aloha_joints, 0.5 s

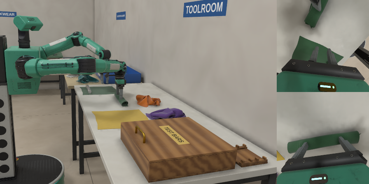R joints 98 35 -103 84 97 -82 51, 673 -206 893, 1 0 -100, 6 100 0, 110. L joints 114 8 -114 84 -64 74 -8, 603 -32 954, 1 0 -100, -96 -27 -1, 31. Torso joints 543. Base. Camera 200 -1978 1378, 32 92 -24, 95 -32 4
[1.986, 0.147, -1.991, 1.459, -1.112, 1.286, -0.137, 0.28, 1.713, 0.613, -1.793, 1.465, 1.696, -1.434, 0.887, 1.00, 0.543, 0.000, 0.000, 0.000]

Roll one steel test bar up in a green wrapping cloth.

[1.985, 0.146, -1.991, 1.455, -1.111, 1.288, -0.139, 0.28, 1.704, 0.562, -1.807, 1.344, 1.715, -1.426, 0.814, 1.00, 0.543, 0.000, 0.000, 0.000]
